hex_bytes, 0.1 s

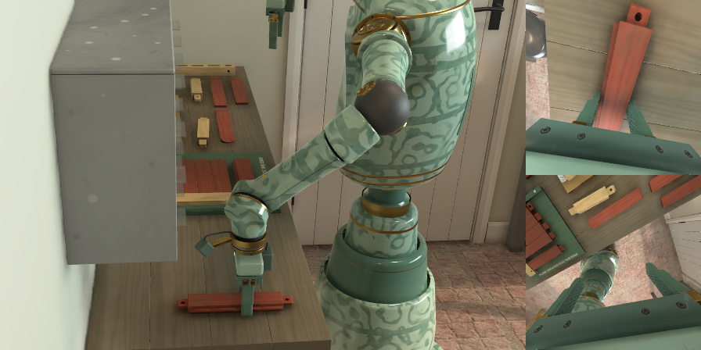R 58 581 2015, 0 100 0, 14 0 99, 110. L 1 858 1192, -1 100 1, -10 -1 99, 45. Base. Camera 867, 2 44 90, 100 -4 0

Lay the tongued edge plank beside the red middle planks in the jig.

8008008008008008000007F47FE7E3800800800B03800800800
